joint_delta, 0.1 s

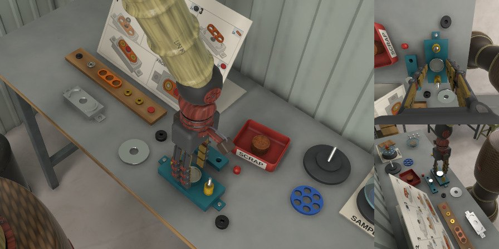R joints -3 13 43 100 1 23 -103, 503 26 59, 1 1 -100, -97 -26 -1, 54. Torso joints 260. Camera 176 -401 867, 37 52 -77, 84 -54 4

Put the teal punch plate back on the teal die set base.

R490474475504497548513486
